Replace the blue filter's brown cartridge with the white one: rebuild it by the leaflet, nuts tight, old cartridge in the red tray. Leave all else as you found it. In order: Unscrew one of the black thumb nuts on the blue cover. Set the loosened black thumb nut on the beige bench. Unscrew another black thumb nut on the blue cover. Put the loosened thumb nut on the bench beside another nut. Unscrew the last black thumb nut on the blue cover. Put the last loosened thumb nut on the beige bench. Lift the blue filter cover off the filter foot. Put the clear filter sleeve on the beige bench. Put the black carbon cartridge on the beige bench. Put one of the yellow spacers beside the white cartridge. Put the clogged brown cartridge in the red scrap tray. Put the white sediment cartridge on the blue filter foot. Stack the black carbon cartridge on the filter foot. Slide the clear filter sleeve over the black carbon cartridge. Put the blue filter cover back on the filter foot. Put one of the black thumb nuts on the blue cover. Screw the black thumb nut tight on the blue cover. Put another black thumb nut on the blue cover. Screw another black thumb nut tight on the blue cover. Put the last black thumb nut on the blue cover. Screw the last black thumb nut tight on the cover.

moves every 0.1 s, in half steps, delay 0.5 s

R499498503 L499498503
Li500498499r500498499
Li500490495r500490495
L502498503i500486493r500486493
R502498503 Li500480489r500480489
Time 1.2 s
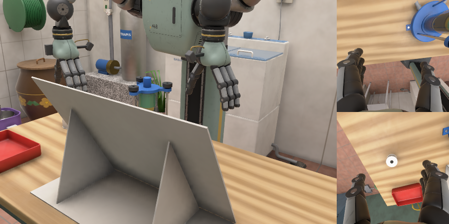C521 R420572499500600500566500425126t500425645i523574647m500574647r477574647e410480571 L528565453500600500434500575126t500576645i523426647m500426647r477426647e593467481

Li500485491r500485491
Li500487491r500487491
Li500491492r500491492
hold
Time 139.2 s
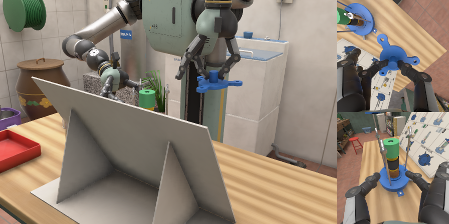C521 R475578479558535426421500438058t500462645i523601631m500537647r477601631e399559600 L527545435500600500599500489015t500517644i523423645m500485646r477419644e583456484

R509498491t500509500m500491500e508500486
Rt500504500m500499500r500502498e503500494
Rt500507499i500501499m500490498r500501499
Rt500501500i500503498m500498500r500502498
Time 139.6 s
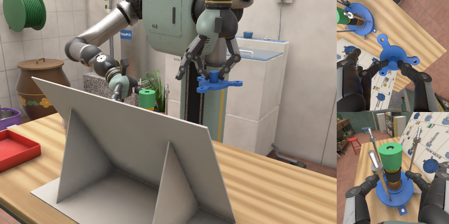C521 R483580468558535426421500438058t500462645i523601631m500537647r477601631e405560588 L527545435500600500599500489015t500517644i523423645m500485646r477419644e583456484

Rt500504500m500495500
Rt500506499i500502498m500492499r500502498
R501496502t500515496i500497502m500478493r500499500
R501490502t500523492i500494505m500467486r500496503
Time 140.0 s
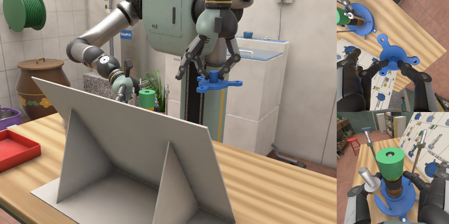C521 R486580465558535426421500438046t500467645i523600632m500531647r477601631e407561585 L527545435500600500599500489015t500518644i523423645m500485646r477419644e583456484

R499476503499500498500i500494505r500494504
R499456503t500523493i500494505m500469488r500495503
R499436503t500521493i500493505r500497502e488468486
R501420502t500521494i500493505m500470489e487458480
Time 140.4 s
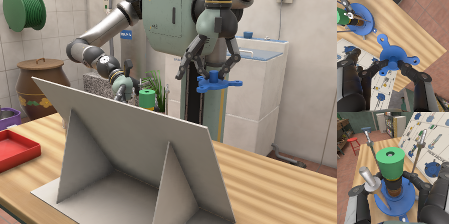C521 R486580465558535426421500439041t500469645i523602630m500528647r477600632e407561585 L527545435500600500599500489015t500518644i523423645m500485646r477419644e583456484

R501412502t500520494i500493504m500471489e487456480
R502408503i500493504r500502499e488454479
R497408504t500519494i500493504e488452479
R488422507i500493504m500472490e488456486
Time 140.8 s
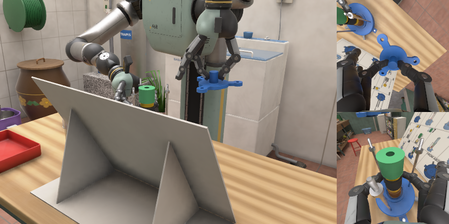C521 R486575465558534426421500439038t500471644i523596635m500527646r477590639e406559584 L527545435500600500599500489015t500518644i523423645m500485646r477419644e583456484

R475444512i500494503e491480500
R452476517e491510521
R435508523t500519495i500497501
R420532529
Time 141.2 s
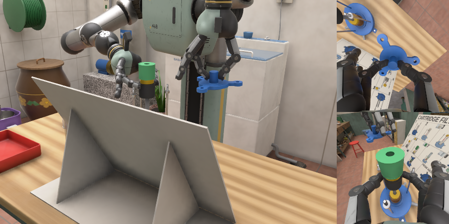C521 R486557465558534426421500439038t500471644i523587641m500527646r477587642e403550580 L527545435500600500599500489015t500518644i523423645m500485646r477419644e583456484

R412544531
R410552532
R411552529t500518495i500499500m500473491
R411552529
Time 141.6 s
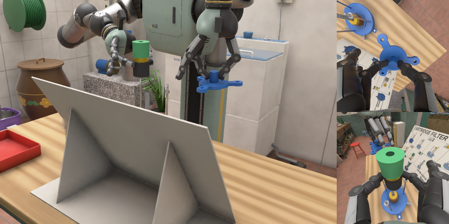C521 R480546466558534426421500439038t500471644i523580644m500527646r477589640e401545581 L527545435500600500599500489015t500517644i523423645m500485646r477419644e583456484

R411552529e484504554
R409550530t500517495m500474491e484498550
R410550532m500475491
R410552532t500516495
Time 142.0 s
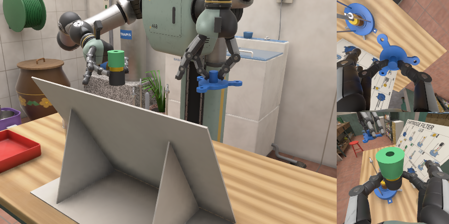C521 R462555472558534426421500438038t500471645i523578645m500527646r477589640e396550594 L527545435500600500599500489015t500517644i523423645m500485646r477419644e583456484

R412550531
R409552530
R411552529
R409552530
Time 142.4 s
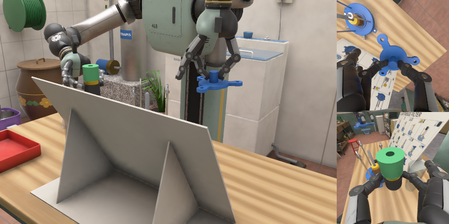C521 R442566478558534426421500439039t500471645i523577645m500527646r477589640e392552607 L527545435500600500599500489015t500517644i523423645m500485646r477419644e583456484

R412550531
R417548528e494484494
R427546525
R444540519
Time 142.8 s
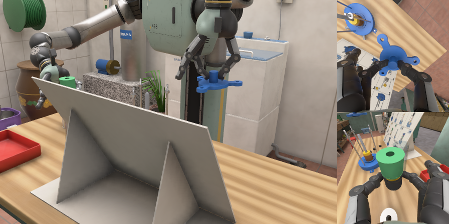C521 R422578484558534426421500438039t500471645i523577645m500527646r477589640e391552614 L527545435500600500599500489015t500517644i523423645m500485646r477419644e583456484

R467538514
R485528506
R495522503
R499514503
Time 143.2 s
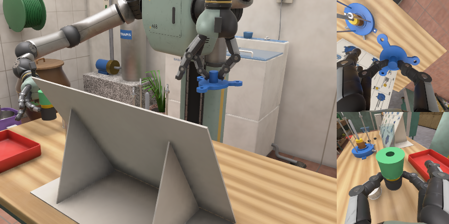C521 R403590490558534426421500438039t500471645i523577645m500527646r477589640e390550615 L527545435500600500599500489015t500517644i523423645m500485646r477419644e583456484

R502510503
hold
hold
R501500502t500512497m500481494
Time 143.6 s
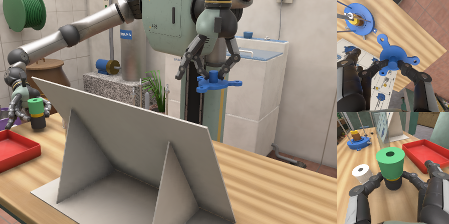C521 R394598492558534426421500438039t500471645i523577645m500527646r477589640e390549612 L527545435500600500599500489015t500517644i523423645m500485646r477419644e583456484

R501500502500498500500t500504499m500493498
Rt500499500m500501500
R501500502500498500500
Rt500499500
